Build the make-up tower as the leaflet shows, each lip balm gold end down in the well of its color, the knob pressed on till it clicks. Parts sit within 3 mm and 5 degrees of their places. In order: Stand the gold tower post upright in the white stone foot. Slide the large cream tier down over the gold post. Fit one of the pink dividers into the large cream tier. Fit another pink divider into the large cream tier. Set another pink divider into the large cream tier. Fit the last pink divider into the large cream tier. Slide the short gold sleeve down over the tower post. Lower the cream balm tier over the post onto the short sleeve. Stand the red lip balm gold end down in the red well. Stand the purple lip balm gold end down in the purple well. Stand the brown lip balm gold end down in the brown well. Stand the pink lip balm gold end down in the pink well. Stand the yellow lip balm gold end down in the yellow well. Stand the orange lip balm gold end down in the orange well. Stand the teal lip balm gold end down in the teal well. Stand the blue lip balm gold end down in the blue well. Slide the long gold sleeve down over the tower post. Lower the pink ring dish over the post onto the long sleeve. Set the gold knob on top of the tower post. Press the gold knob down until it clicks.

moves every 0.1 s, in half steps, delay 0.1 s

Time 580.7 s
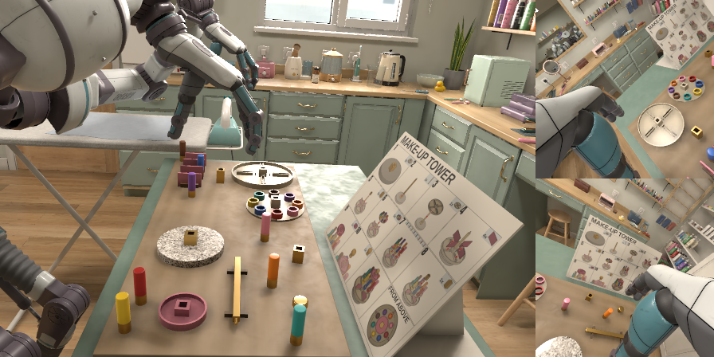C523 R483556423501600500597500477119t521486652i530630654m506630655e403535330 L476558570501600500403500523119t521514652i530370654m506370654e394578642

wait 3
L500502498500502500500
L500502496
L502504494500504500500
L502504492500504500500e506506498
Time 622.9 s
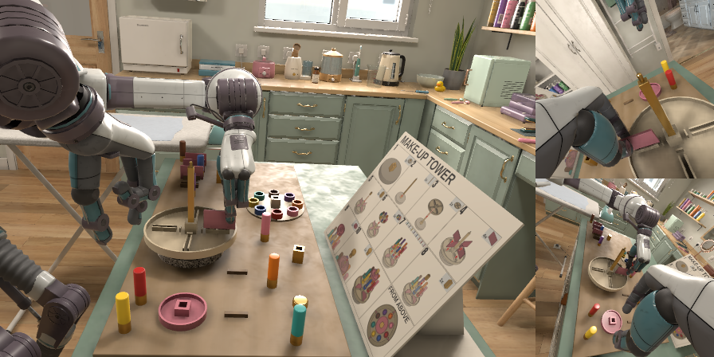C523 R458572372500600500544500590020t521530653i522586655m509554593e351551307 L492602440501600491475509596000t522452653i525432655m509444579e468573580

hold
hold
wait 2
L498504498t501495498i500505498
L498510498502502500500t500500499i500501500
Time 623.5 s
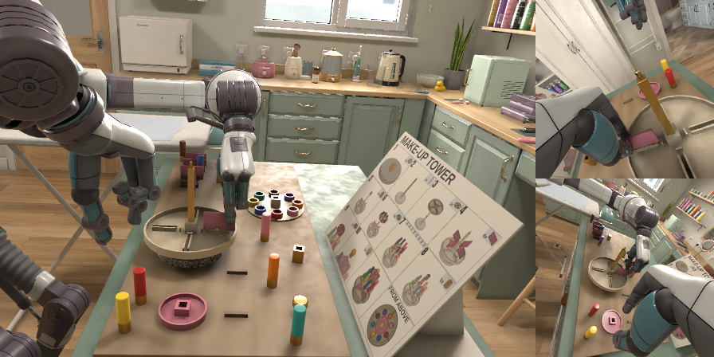C523 R458572372500600500544500590020t521530653i522586655m509554593e351551307 L492603440501600491475509596000t522452653i525432655m509444579e468574580

Lt500501500i500499500
hold
Lt500501500i500499499
Li500499500
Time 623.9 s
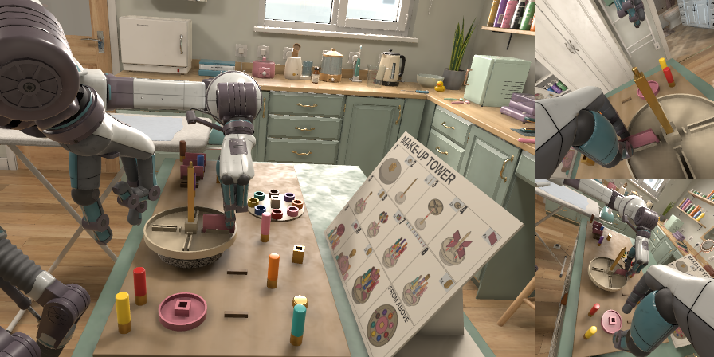C523 R458572372500600500544500590020t521530653i522586655m509554593e351551307 L491604440501600491476509597000t522454653i525430655m509444579e468574580

Lt501505500i500495500m500500501
Lt501508500i499492500m500499504
Lt500507500m500500507
Lm500500507
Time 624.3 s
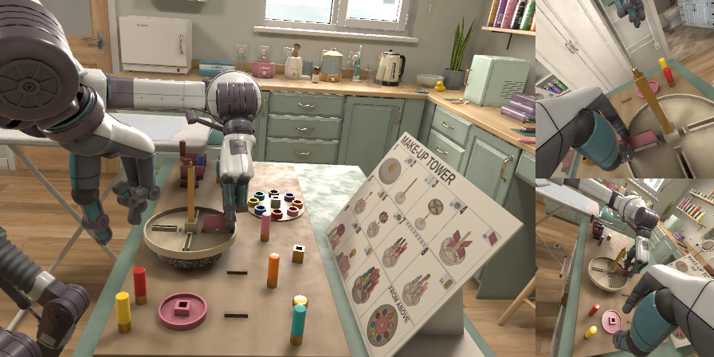C523 R458572372500600500544500590020t521530653i522586655m509554593e351551307 L491604440501600491476509597007t522460653i525423655m509444583e468574580

Li499499500m500502509
Lm500502506
R500500504t500503500i500497500 L500496500m500501505
R500504528500498500500t500506500i501494500 L500478500
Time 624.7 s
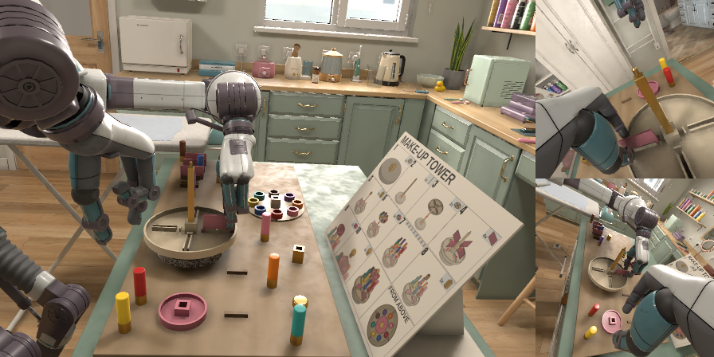C523 R458572373500600500544500590020t521530653i522586655m509554593e351551307 L491604440501600491476509597007t522462653i524422655m509446591e468574580

R498510556500496500500t500506500i501494500 L500458500e502474500
R495514584500494500500t500505500i501494500 L500444504e502464500
R493514604502492500500t500501500i500497500 L500438514500502500500t500503500i500497500
R493516614502492500500t500506498i501492498m500500498 L502444548502508500500t500506500i499494500
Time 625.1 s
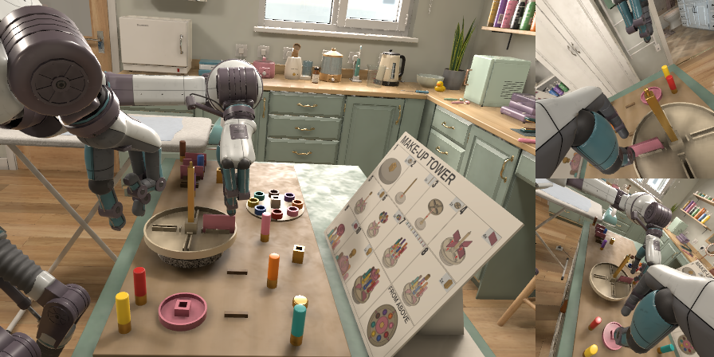C523 R457574386500600500541500591010t522536653i523579655m509554593e354550308 L491594441501600491477509597008t522462653i524422655m509446592e468569580

R495518616502492500500t500502500i500499500m499500500e552486512 L505456584504512500500t500508500i499492500
R495518618502492500500i500501500e554480514 L505460604504514500500
R493516618502492500500m500500501e564480521 L505462610504516500500t500503500
R493516618504492500500e570482525 L505462608506516500500
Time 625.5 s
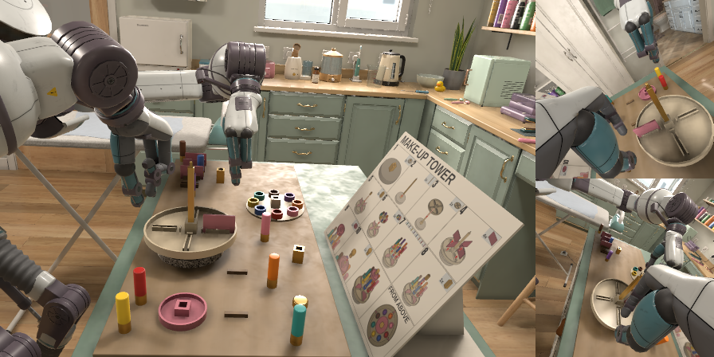C523 R456578415500600501535499594007t522538653i524577655m508554593e370545312 L492583462501600494487506599019t522470653i523414655m509446592e461565594

R493518616504492500500e574484529 L505464606506516502500
R495518614502492498500e578480535 L505462606506516502500
R495520616502492498500e582476543 L505464608506516500500
R493518618504492500500e584480547 L505464606506516500500
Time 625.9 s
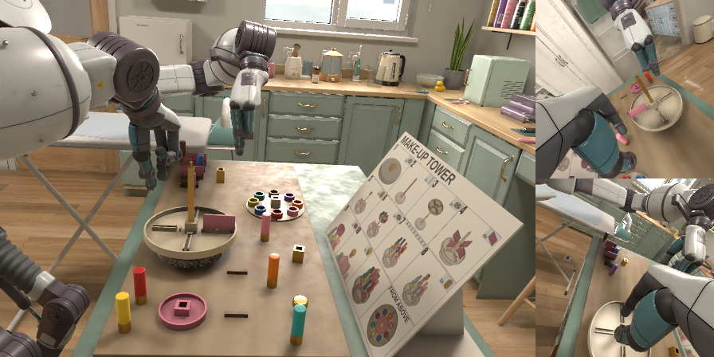C523 R454583441500600502529498596007t522538653i524578655m509554593e388540320 L493575485501600497499503600020t521470653i523414655m509446592e451563606

R493518618504492500500e586480553 L503470598506514502500
R495516616504492498500e586478561 L503488572504510502500
R495518616502492498500e587478569 L504506544504506502500
R495520616502492500500e587480575 L502510522504504502500
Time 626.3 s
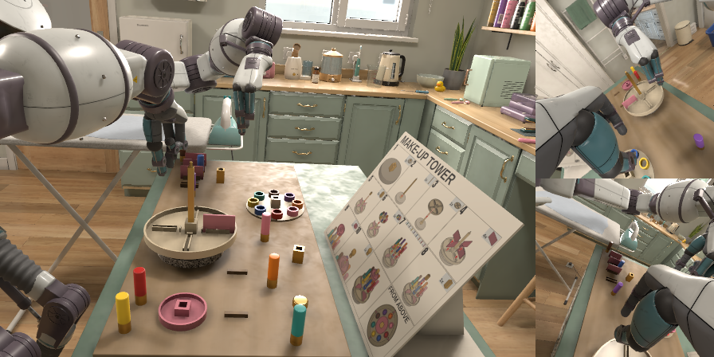C523 R453586463500600503524497597007t522538653i524578655m509554593e402537329 L493571501501600499507501600020t521470653i523414655m509446592e445563612

R495518616504492500500e583478583 L502502508502502500500
R495518616504492498500e579484585 L500502500
R495516616504492498500e575484591
R495518616502492498500e573488597 L500500500
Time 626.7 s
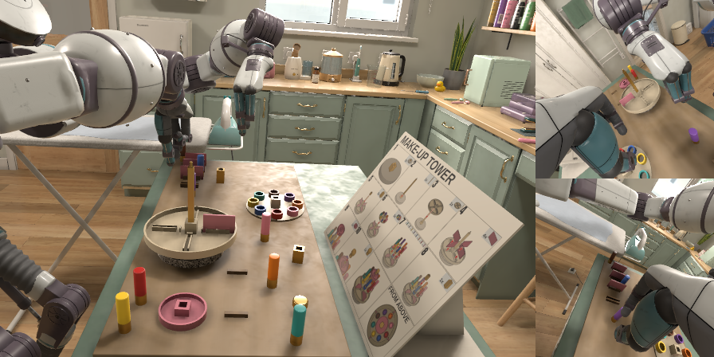C523 R451591492499600504516496599007t522538653i524578655m509554593e425531352 L493572502500600500508500600020t521470653i523414655m509446592e445563613

R495518618502492498500e569490603
R495518618504492498500e561490604
R497518616504492498500e555494604
R497526606502492498500e549502600
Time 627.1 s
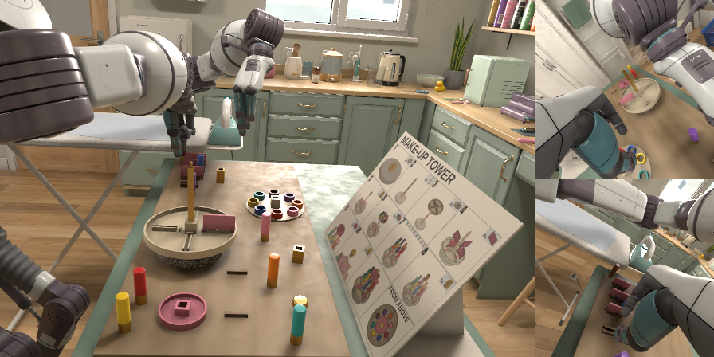C523 R450594514499600505511495599007t522538653i524578655m509554593e436529369 L493572502500600500508500600020t521470653i523414655m509446592e445563613

R497538592502494500500e541510590
R498548558
R500548524
R502530502502500498500
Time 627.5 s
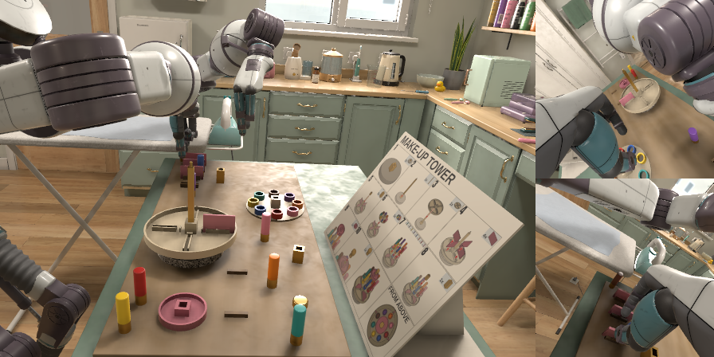C523 R449604531499600505507495600007t522538653i524578655m509554593e445532389 L493572503500600500508500600020t521470653i523414655m509446592e445563613

R502510498
hold
hold
hold
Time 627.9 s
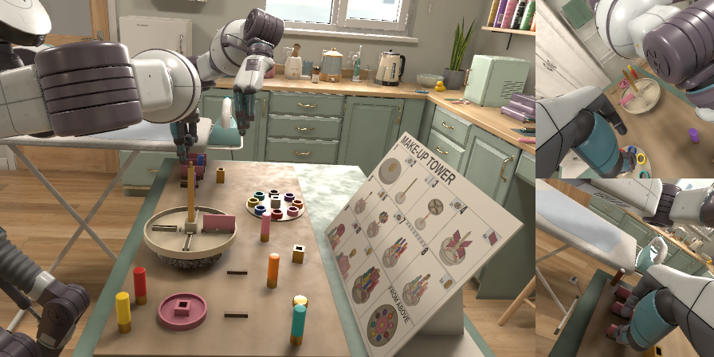C523 R449605531500600506507494600007t522538653i524578655m509554593e445533389 L493572502500600500508500600020t521470653i523414655m509446592e444563613

hold
R500520500
R500538500t500502500i500498500
R500546500502500500500t500506500i501495500e506520500
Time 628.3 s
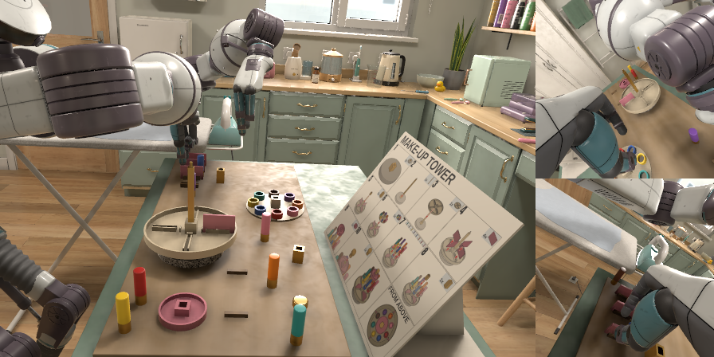C523 R449609531499600506507494600007t522538653i524578655m509554593e446535389 L493572502500600500508500600020t521470653i523414655m509446592e444563613

R502540500e504512502
R500524500t500505500i501495500e502506502
Rt500505500i500495500e502504502 Le500498500
R500500500t500505500i500495500
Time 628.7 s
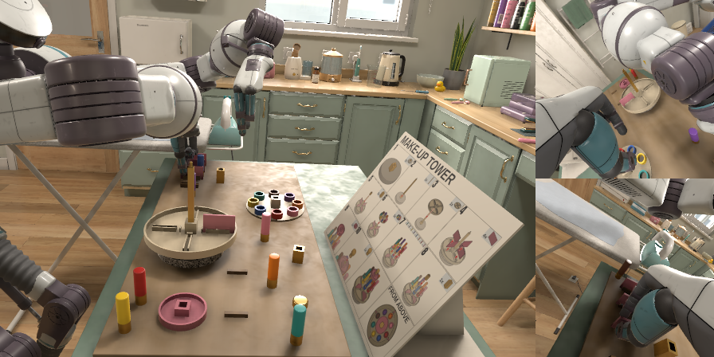C523 R449615531499600507507493600000t522545653i525572655m509554593e447537390 L493573502500600500508500600020t521470653i523414655m509446592e445564613

Rt499505500i500495500
Rt499501500i500497500
Rt501504498i501496498m500500499
Rt501508497i501492497m500500496
